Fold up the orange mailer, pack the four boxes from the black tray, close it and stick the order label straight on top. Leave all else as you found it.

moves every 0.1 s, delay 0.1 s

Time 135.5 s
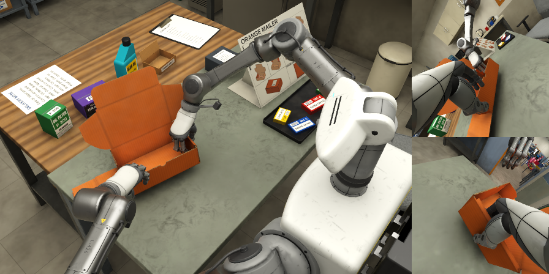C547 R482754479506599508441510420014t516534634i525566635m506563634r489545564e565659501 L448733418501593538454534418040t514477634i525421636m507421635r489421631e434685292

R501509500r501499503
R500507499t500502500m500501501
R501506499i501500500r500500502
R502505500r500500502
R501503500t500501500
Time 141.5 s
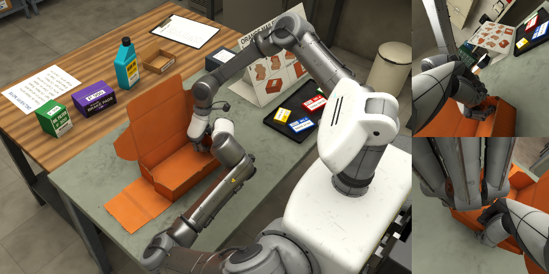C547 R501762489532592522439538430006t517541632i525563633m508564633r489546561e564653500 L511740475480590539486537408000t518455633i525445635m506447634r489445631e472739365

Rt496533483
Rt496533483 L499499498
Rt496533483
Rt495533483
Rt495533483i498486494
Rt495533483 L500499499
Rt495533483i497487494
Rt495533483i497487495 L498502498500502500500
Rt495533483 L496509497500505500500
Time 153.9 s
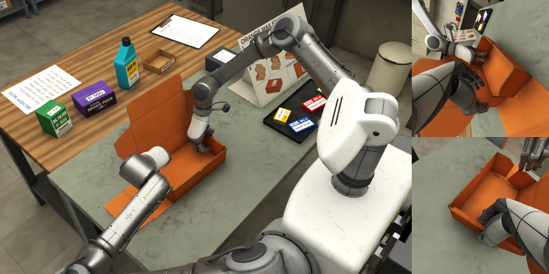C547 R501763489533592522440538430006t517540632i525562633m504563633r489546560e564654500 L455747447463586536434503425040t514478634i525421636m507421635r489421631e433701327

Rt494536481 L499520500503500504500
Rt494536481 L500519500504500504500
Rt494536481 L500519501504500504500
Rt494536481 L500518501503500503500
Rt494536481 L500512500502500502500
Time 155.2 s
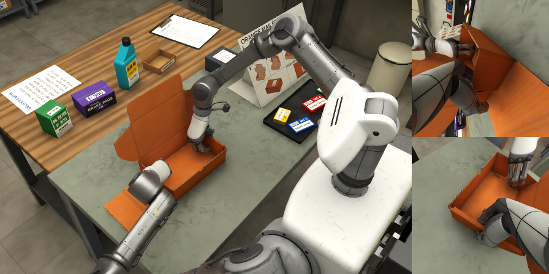C547 R501763489533592522440538430006t517540632i525562633m504563633r489546560e564654500 L453761449454578541434500425040t514478634i525421636m507421635r489421631e439715326

Rt494536481
Rt494536481
Rt494536481i498488495
Rt496521492i499493498m501489495 Lt500497500i500504500m500503500r500503500
R501503500503501499500t499502500i500499500m500499500 Lt501495500i500505500m500505500r500505500
R502502499504501500500t500499500i500501500m500501500 L500499499500500501500i500506500
R502501499503501500500 L501499499501500501500t501496500i500506500m500505500r500505500
R503499499503502500500i500501500m500501500 Lt501496500i500506500m500505500r500505500
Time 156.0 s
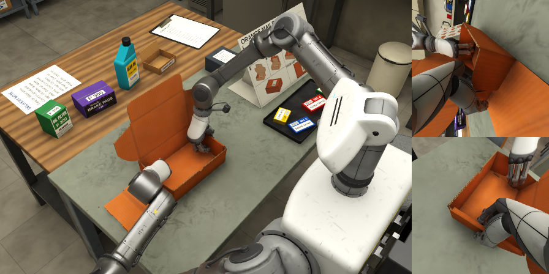C547 R501763489532592524439539431008t517538633i526563633m504563633r489546560e563653500 L452761449453578541434500425031t515473634i525427636m507426635r489425631e439715326

R503497499503502501500 Li500506500m500505500r500505500
L501499499500500501500t501496500i500506500m500505500r500505500
R501498499 Lt501496500i500506500m500505500r500505500
L501500500501499501500t501496500i500506500m500505500r500505500
Ri499499499m499500500 Lt501496500i500506500m500505500r500505500
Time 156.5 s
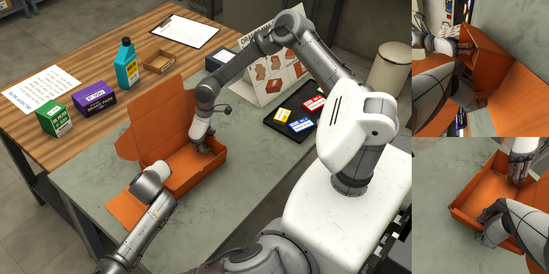C547 R501762489532591525437540433010t517538632i526565633m504565633r489546560e564650499 L453761449452577542434500425016t516468634i525436636m507434635r489433631e439716326

Rt500501499 Lt501496500i500506499m500505500r500505500
Lt501496500i500505499m500505500r500505500
Rt499497501i500506502m502503501r500497508 L501500499501500501500t501496500m500505500r500505500
Rt499502501i500504502m503502501r500497510 Lt501496500m500505500r500505500
Rt500509498i499498500m503498499r500499505 Lt500498500
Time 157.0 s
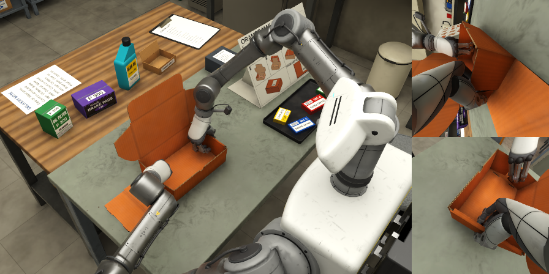C547 R501762489532591526437540433013t516537632i525566633m504566633r489545563e564650499 L452761449451576542434500425002t517462634i525444635m507442635r489441631e440717325

Rt501517495i499493498m501493498r500501498 L502501499501500502500t501486495i498507497m499503498r500503499
Rt500510497i499495499r500500497 L502502499502500503500t504469486i496515493m499507495r500505498
Rt500504499i500498500m500497500r500500497 L502502498503500503500t506458476i495522488m499511493r500507497
Rt500501500i500500501m500498500r500500497 L502503498503500503500t505460477
Rt500499500i501501500m500499500 L502504498503500503500t505461477i496524487m499512493r501508496
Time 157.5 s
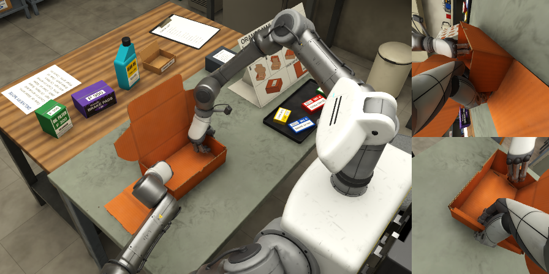C547 R501762489532591526438540433009t517541632i525566634m507566634r489545566e564650499 L453762449449573545434500425000t517458633i523445635m506444635r488443632e442720324

Rt500498501i501502500m499500500r500501497 L501505498503500503500t505461478
Rt500498501m500501500r500500499 L501505497503500503500t505461478
Rt501499500r500500501 L501505497502499502500t504461478r500507497
Rt501499500r500499502 L500504498501499501500t504461478m503512494r500506497
Rt501499500r500499503 L500502499t504461478
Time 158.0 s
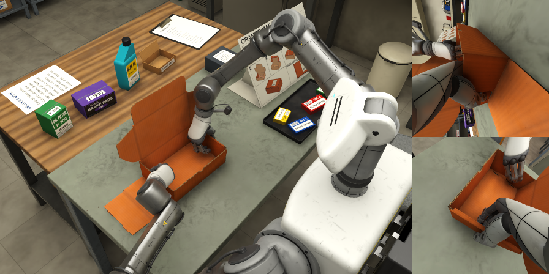C547 R501762489532591526437541433014t516537633i526568635m507567634r489545563e563650499 L454763449445568548434500425000t517458633i524446635m503444634r489444631e445725322

Rm500500501r500499503 Lt504461478
Rt500499501r500499503 Lt504461477m498511494
Lt504461477
Ri500501501r500500502 Lt504461478
Rr500500502 Lt504461478
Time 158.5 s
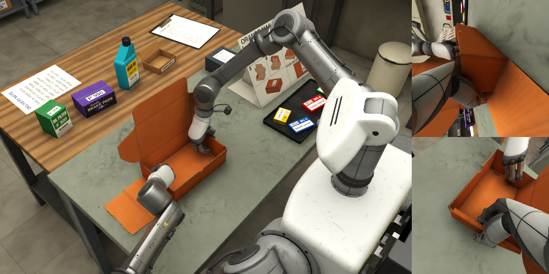C547 R501762488532591526437541433016t516536634i526568635m507568635r489544567e563650499 L454763449445568549434500425000t517458633i524446635m505444634r489444631e445725322

L499502499502500502500t503461478
L500502499503500503500t503461478
L500502499503499503500t503461478
Rt500499500 L500502499503499503500t503461478
L499502499503500503500t503461478
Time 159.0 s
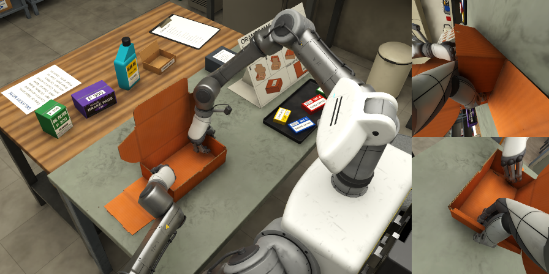C547 R501762489532591526437541433016t516536634i526569636m507568635r489544569e563650499 L454763449443564551434500425000t517458633i524446635m505445634r489444631e447728321

L499502499502500503500t503461478
Lt502461478
Rt500498500i500499500m500501500r500500502 Lt502461478
Lt502461478
Rt500498500r500499502 Lt502461478
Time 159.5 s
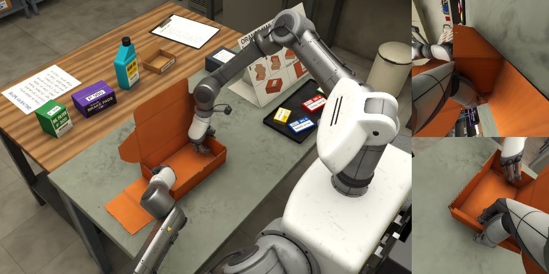C547 R501762489532591526437541433018t516534634i526569636m507568635r489544570e563650499 L454763449441562552434499425000t517458633i524446635m505445635r489444631e448729320

Lt502461478
Lt502461478
Rt501503500i500499500 Lt502461478
R501499499t501505500 Lt501461478
R501498499501500501500t501505500 Lt501461478
R501497500t501504500 Lt501461478
R500497499t501513496i498491497m500493497r500500498 Lt501461478
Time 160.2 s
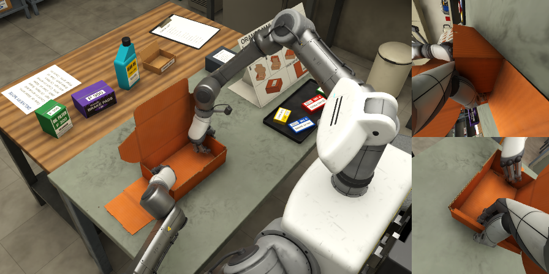C547 R501762488531591526437541434016t516536634i526569636m507569635r489543572e564650499 L454763449441562551434499425000t517458633i524446635m505445635r489444631e448729320

R500497499t503528488i497482494m499485493r500500497 Lt501461478
R501498499500499501500t505539478i496476490m499479489r500500497 Lt501461478
Rt504536479i497479491m499482491r500500497 Lt501461478i495524487
R501501500t504536479m499482491r500500497 Lt500461478
R501503500t504536479r500500497 Lt500462478
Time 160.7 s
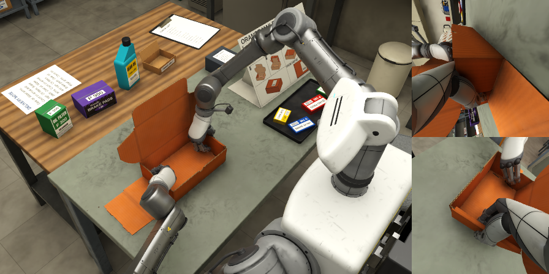C547 R501761488530592526437540433005t517542633i525564635m507565633r489544570e565649500 L454763449441562552434500425000t517458633i524446635m505445634r489445631e448729320

R501506500t504536480r500500497 Lt500461478
R501507499t504536480r500500497 Lt500461478
R501508499501500499500t504536480r500500497 Lt500461478i495523487
R501511499501500499500t504537480r500501497 Lt500461478
R501512500t505538479r500501497 Lt500461478
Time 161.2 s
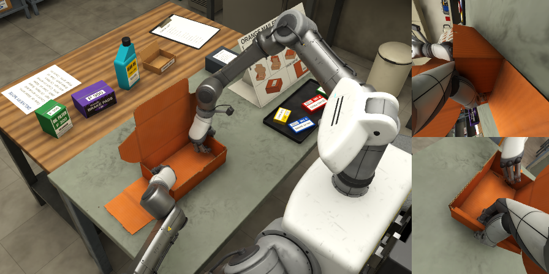C547 R501763488528593525436538433005t517541632i526562634m508564633r489545565e565651500 L454763449441562552434499425000t517458633i524446635m505445634r489444631e448729320

R502511500501500498500t505539479m498484493r500501497 Lt499461478
Rt505539479r500501497 Lt499461478
Rt505539479i496484493 Lt499461478
Rt505539479m497485494 Lt499461479
Rt505539479 Lt499462479
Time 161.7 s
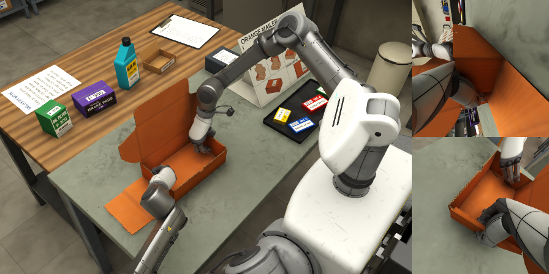C547 R501764488527593525435536433005t517540633i526560633m508562632r489547561e566652500 L454763449441562552434499425000t517458633i524446635m505445634r489444631e448729321

R502510501t505540479 Lt499462479
Rt505539478i497484493 L499501499t498477491i498514494m501506497r500503499
Rt505540478 L500500499500500499500t500498500i500501500m500501500r500501500
Rt505540478 L500499499499500497500t500500499i499499500m500499500r500499500
Rt505540478m500486493 L501498499498500497500t500499499
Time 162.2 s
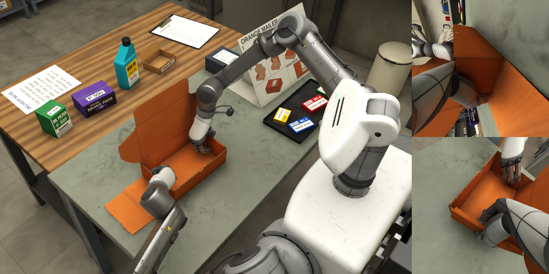C547 R501764488528593524436537432005t517540633i525560633m506562632r489547560e566653501 L454763449442563551434499425000t517460634i527446635m505445635r489444631e448728321

Rt505540478 L501497500497500497500t500499499i499499499m500499499r500499500
Rt505540478 L501496500497500497500i499499500m499499500r500499500
Rt505540478 L501488499495500494500t500503500i499495500m499496500r500496500
Rt505540478 L502472497492499490500t499507500i500489500m500491500r500490500
Rt505540478 L506464495491497487500t498510500i500487500m501488500r500487500
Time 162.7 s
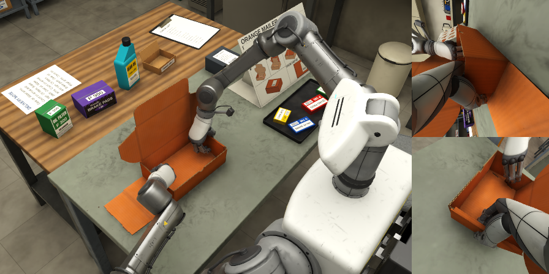C547 R501764488527593524436537433005t517540633i525560633m506562632r489547560e566652500 L454761448447571547434500425003t517462633i524443635m504441635r489441631e443722323

Rt505540478 L514465493492494486500t498509501i501488501m502488501r500489500e484468509
Rt505540478 L520471492495491486500t499505501r500493500e493485507
Rt505540478 L524477491498488487500
Rt505540478 L526482491499486488500
Rt505540478 L527484492500485489500i500499500
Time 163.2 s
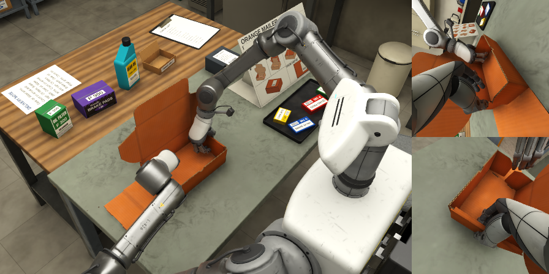C547 R501764488527593524436537433005t517540633i525560633m506562632r489547560e566652500 L463745443461586533445507417030t515473634i525427636m506427635r489426631e437711326

Rt505540478 L527486493500485490500
Rt505540478 L527488494501485490500
Rt505540479 L527491496502485491500
Rt505540478 L528494498502484492500
Rt505540478 L527497501502484493500
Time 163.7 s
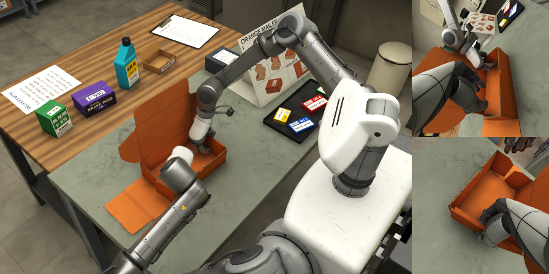C547 R501764488527593524436537433005t517540633i525560633m506562632r489547560e566652501 L479738439471592525473517405030t515473635i525426636m506426636r489426631e444723331

Rt505540478 L527501504503484494500
Rt505540478 L527504506504484494500
Rt505540478 L527505507504483495500
Rt505540478 L527506507503483495500
Rt505540478 L526505507504483495500e534520525
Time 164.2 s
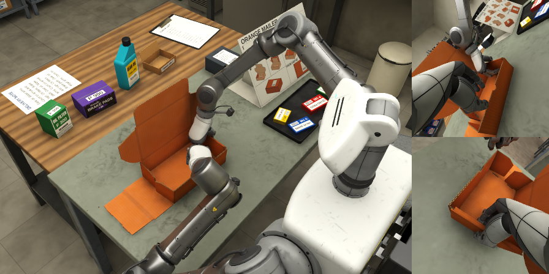C547 R501764488527593524436537433005t517540633i525560633m506562632r489547560e566652501 L493739441476594523507525403030t515473635i525426636m506426635r489426631e460738344

Rt505540478 L526506507504484495500e534517523
Rt505540478 L526506508504484495500e537516522
Rt505540478 L527506508504483495500e539515522
Rt505540478 L527506508504483496500
Rt505540478 L528509511504484496500
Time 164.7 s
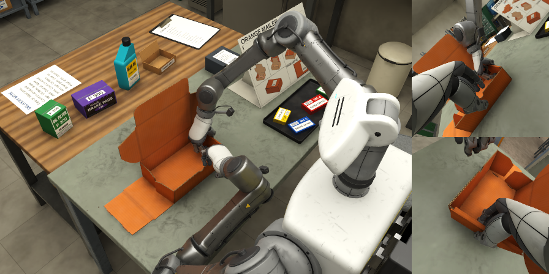C547 R501764488527593524436537433005t517540633i525560633m506562632r489547560e566653500 L508742445479595523540530413030t515473635i525426636m506426635r489426631e480748356

Rt505539479 L529514517503485495500
Rt505539479 L527520525503488496500e529499521
Rt505539479 L523526532502493498500e504486526
Rt505539479 L513523530e489481525
Rt505539479 L501512519e486485516
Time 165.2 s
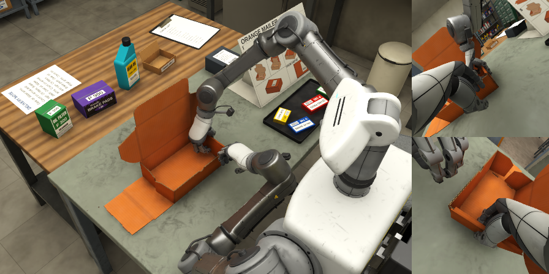C547 R501764488527593524436536433005t517540633i525560633m506562632r489547560e565653500 L523751457480595523562531428030t515473635i525426636m506426636r489426631e495749368

Rt505540478 L494503508e487490508
Rt505540478 L492500505e487491505
Rt505540478 L493499505e490492504
Rt505539479 L493499506e493495503
Rt505539479 L494500505m500495501e496497501
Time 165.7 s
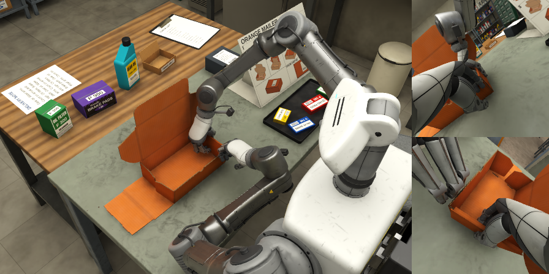C547 R501764488527593524436537433005t517540633i525560633m506562632r489547560e566652500 L522754463480595524562531428028t515473635i525426636m506431634r489426631e489743374

Rt505539478 L495501503m501491502
Rt505539479 Lm501488503
Rt505539479 Lm501486504r500498500
Rt505539479 Lm501484504
Rt505540479 Lm501483505r500497501
Rt505540479 Lm501481505
Rt505539479 L496501502m501480504
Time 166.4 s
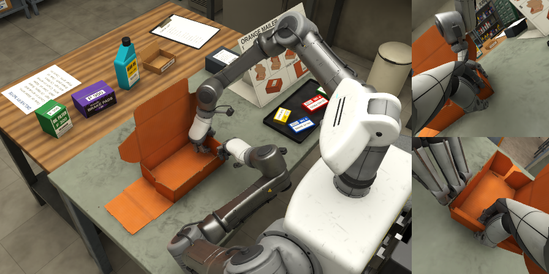C547 R501764488527593525436537433005t517540633i525560633m506562632r489547560e565653500 L521754464480595524562531428026t515473635i525426636m506434633r489426631e489742374

Rt505539479 L494501503m501480504
Rt505540479 L493501505m501481503
Rt505540479 L494500505r500501500
Rt505539479 L494500504
Rt505539479
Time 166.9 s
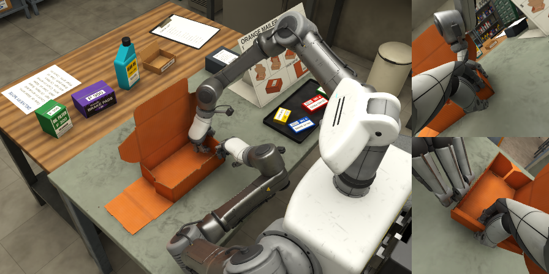C547 R501764489527593524436537433005t517540633i525560633m506562632r489547560e565653500 L520754465480595524562531428029t515473635i525426636m507428635r489425632e488742374

Rt505540479
Rt505540479 Lm500481503
Rt505540479
Rt505539479 Lm500480504
Rt505539479
Rt505539479 L496496499500501500500m501479504
Rt505540479 L499488494501502501500
Rt505540479 L497482492502502502500m500481502
Rt505540478 L491481496501502501500m500492500
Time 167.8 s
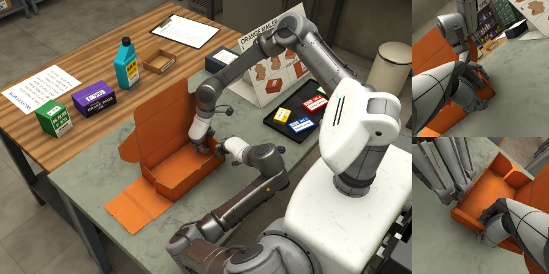C547 R501764489527593524436536433005t517540633i525560633m506562632r489547560e565653500 L520751465479594525561533428035t515473635i525426636m507417638r489425632e488742374

Rt505540478 L485485503m500505499e487491503
Rt505540478 L481495509m500515498
Rt505540479 L482506510m499515498
Rt505540479 L489516506m499510498
Rt505540478 L496518500m500504499
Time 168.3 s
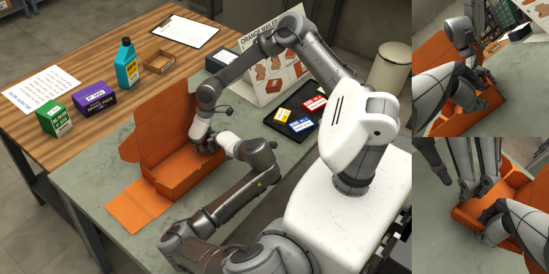C547 R501764489527593524436536433005t517540633i525560633m506562632r489547560e565652500 L512747467479594526559534427032t515473635i525426636m507422636r489425632e482739374

Rt505540478 L501510497
Rt505540478 L503502496
Rt505540479 L504500495
Rt505540479 L504500495
Rt505540478 L505499495i500503499
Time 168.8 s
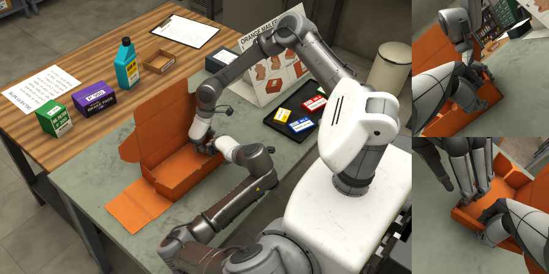C547 R501764489527593524436536433005t517540633i525560633m506562632r489547560e566652500 L512752466479594527559534427032t515473635i525424636m507425636r489425632e483741371

Rt505540478 L505499496i500505499m500503500r500501499
Rt505540478 Li499507499m500504499
Rt505540478 L502499498i499508499r500502499
Rt505540478 Li499509498m499505498r500503499
Rt505540478 Li500510498
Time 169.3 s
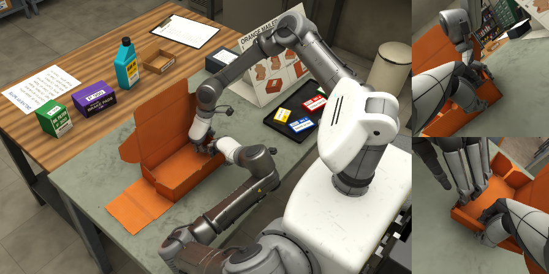C547 R501764488527593524436536433005t517540633i525560633m506562632r489547560e566652500 L513752465479594527559534427034t515473635i525422636m507423636r489424632e483742371

Rt505540478 Li500510497m500506498
Rt505540478 Li499510498
Rt505540478 L501493499500501501500t501496500i499504499m500501500r499500500e495495504
R503510499t505540478 L498480501500503501500t501494500i500502500r500499500e492490508
R503511499t505540478 L497475503500506502500i500501500e488487508
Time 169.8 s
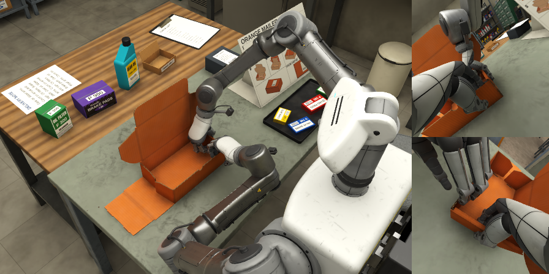C547 R501764488527593524436536433005t517540633i525560633m506562632r489547560e566652500 L513751466478594526559534427031t515472635i525424636m507425636r488426631e482741372

R503512500t505540478 L497484504500511505500t501495500m500499500
R503513500t505540479 L497493506500514506500t501495500
Rt505540479 L497497507499515506500t501495500
R503513500t505540479 L498499507499515506500t501495500
Rt505540479 L498499507500516506500t501496500
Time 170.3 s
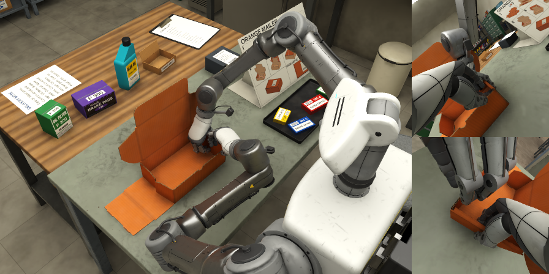C547 R501764488527593524436536433005t517539633i525560633m506561631r489547560e565653500 L512744468476592530539538416022t516463635i525425636m506425636r489425631e474734373

R503513500t505540479 L498499506500516506500t501496500e477484495
Rt505540479 L497499506500516506500t501496500
Rt505540478 L497499507500516506500t501496500
Rt505540478 L497499507500516506500t501496500
Rt505540478 L497499507500515506500t501493497i500507499m500504499r500501500
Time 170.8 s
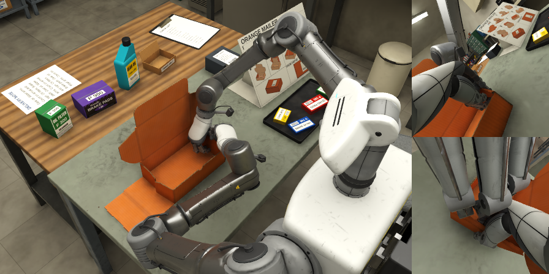C547 R501764488527593524436536433005t517539633i525559632m506561631r489547560e565653500 L511743472474589537508540409015t517457635i525425636m506425636r489425631e463726371

Rt505540478 L497499506499515506500t500501500i500502500m500502500
Rt505541478 L498499505500513505500t500501501i500504500m500504500r500504500
Rt505541478 L499499503500507502500i500505500m500504500r500504500
Rt505541478 Lm500505500r500504500
Rt505541478 Li500506500m500505500r500504500
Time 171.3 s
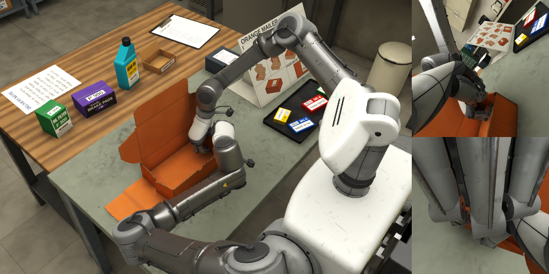C547 R501764488527593524436536433005t517539633i525559632m506561631r489547560e565653500 L510743476474587542483539410008t518455635i525431636m506429635r489428631e456719370

Rt505541478 Li500505500m500505500r500504500
Rt505541478 Li500505500m500505500r500504500
Rt505541478 Li500506500m500505500r500504500
Rt505541478 Li500505500m500505500r500504500
Rt505541478 Li500506500m500505500r500504500
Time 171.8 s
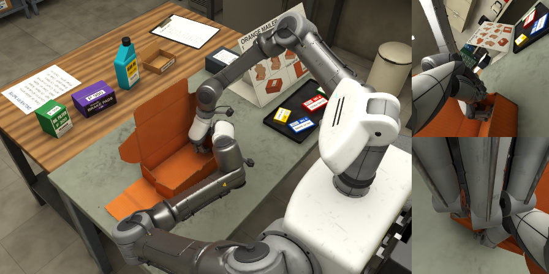C547 R501764488527593524436536433005t517539633i525559632m506561631r489547560e565653500 L510742476475587542483539409000t518454635i525439636m506437635r489435631e456719370

Rt505541478 L499501500m500505500r500504500
Rt505541478 Lt501494498i499505498m500502499r500505500
Rt505541478 Lt502483493i498510496m500504498r500506500
Rt505541478 Lt503476490i497513494m500505497
Rt505541478 L500500500t502478491
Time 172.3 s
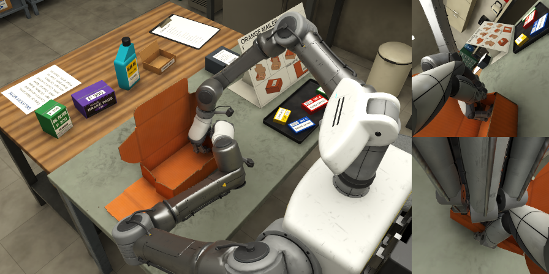C547 R501764488527593524436536433005t517539633i525559632m506561631r489547560e565653500 L510743476475587542483539409000t518453634i525444636m506443635r489442631e456719370

Rt505541478 Lt501489496i497509497m500501500
Rt505541478 L499502499t500500499i499503499m500498501
Rt505541478 L498503497t500501499i499503499
Rt505541478 L498504496
Rt505541478 L498504496t501497499e497499497
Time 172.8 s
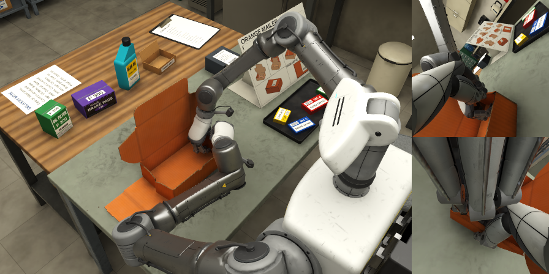C547 R501764488527593524436536433005t517539633i525559632m506561631r489547560e565653500 L510743475475587542483539409000t518454634i525443636m506443635r489444631e456719369

Rt505541478 L498505498
Rt505541478 L499505499
Rt505541478 L499506500
Rt505541478 L500506501
Rt505541478 L500506501
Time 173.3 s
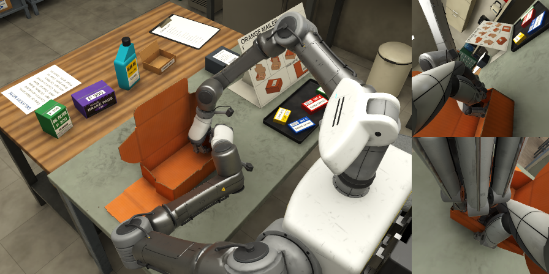C547 R501764488527593524436536433005t517539633i525559632m506561631r489547560e565653500 L509746474475587542483539410000t518454634i525443636m506443635r489444631e456720368

Rt505541478 L500509501
Rt505541478 L500511501t501497499
Rt505541478 L499513501
Rt505541479 L499516502
Rt505540479 L500518503
